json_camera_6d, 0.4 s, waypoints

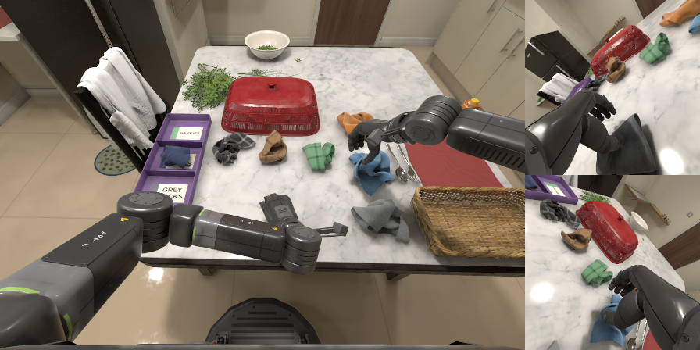R 272 -60 647, 0 60 80, -34 -75 56, 40, tips 15 20 124, 21 74 125, 4 74 125, -12 75 122, -28 77 109. L 51 116 661, -6 37 93, 23 91 -35, 43, tips 15 -17 125, 21 -75 126, 4 -75 126, -12 -76 121, -27 -78 110. Base. Head 0 52. Camera 644, 0 -60 -80
{"right": {"position": [0.272, -0.060, 0.647], "rotation": [-0.940, 0.275, -0.201, -0.341, -0.752, 0.564], "gripper": 0.040, "thumb": [0.015, 0.020, 0.124], "index": [0.021, 0.074, 0.125], "middle": [0.004, 0.074, 0.125], "ring": [-0.012, 0.075, 0.122], "little": [-0.028, 0.077, 0.109]}, "left": {"position": [0.051, 0.116, 0.661], "rotation": [0.970, -0.195, 0.144, 0.234, 0.907, -0.350], "gripper": 0.043, "thumb": [0.015, -0.017, 0.125], "index": [0.021, -0.075, 0.126], "middle": [0.004, -0.075, 0.126], "ring": [-0.012, -0.076, 0.121], "little": [-0.027, -0.078, 0.110]}, "base": [0.000, 0.000, 0.000], "head": [0.001, 0.906]}

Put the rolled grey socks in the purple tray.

{"right": {"position": [0.272, -0.060, 0.647], "rotation": [-0.940, 0.276, -0.199, -0.340, -0.752, 0.564], "gripper": 0.040, "thumb": [0.015, 0.020, 0.124], "index": [0.021, 0.074, 0.125], "middle": [0.004, 0.074, 0.125], "ring": [-0.012, 0.075, 0.122], "little": [-0.028, 0.076, 0.109]}, "left": {"position": [0.051, 0.111, 0.648], "rotation": [0.972, -0.187, 0.141, 0.232, 0.845, -0.482], "gripper": 0.050, "thumb": [0.015, -0.015, 0.125], "index": [0.021, -0.079, 0.126], "middle": [0.004, -0.079, 0.126], "ring": [-0.012, -0.079, 0.121], "little": [-0.027, -0.081, 0.110]}, "base": [0.000, 0.000, 0.000], "head": [-0.001, 0.904]}
